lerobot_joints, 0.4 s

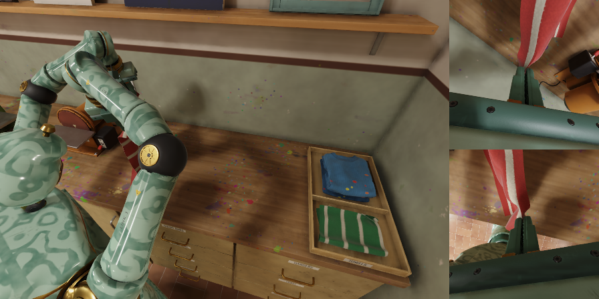R joints 147 2 -80 81 -100 116 -1, 409 85 342, 24 16 -96, 75 -66 8, 2. L joints 143 38 -90 82 155 -140 -33, 552 252 343, 30 11 -95, -73 67 -15, 2. Torso joints 217. Base. Camera 176 -494 738, 58 45 -68, 61 -80 -1
{"right_j1.pos": 146.6, "right_j2.pos": 1.7, "right_j3.pos": -80.3, "right_j4.pos": 81.1, "right_j5.pos": -100.3, "right_j6.pos": 115.9, "right_j7.pos": -1.2, "right_grip.pos": 2, "left_j1.pos": 142.6, "left_j2.pos": 37.9, "left_j3.pos": -90.4, "left_j4.pos": 82.3, "left_j5.pos": 154.6, "left_j6.pos": -140.2, "left_j7.pos": -33.2, "left_grip.pos": 2, "t1.pos": 217.5, "forward.pos": 0.0, "left.pos": 0.0, "turn_left.pos": 0.0}

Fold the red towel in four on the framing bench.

{"right_j1.pos": 152.9, "right_j2.pos": -4.1, "right_j3.pos": -80.2, "right_j4.pos": 71.0, "right_j5.pos": -100.3, "right_j6.pos": 121.0, "right_j7.pos": 7.2, "right_grip.pos": 2, "left_j1.pos": 144.4, "left_j2.pos": 29.8, "left_j3.pos": -90.9, "left_j4.pos": 69.4, "left_j5.pos": 154.3, "left_j6.pos": -141.9, "left_j7.pos": -51.4, "left_grip.pos": 0, "t1.pos": 216.7, "forward.pos": 0.0, "left.pos": 0.0, "turn_left.pos": 0.0}
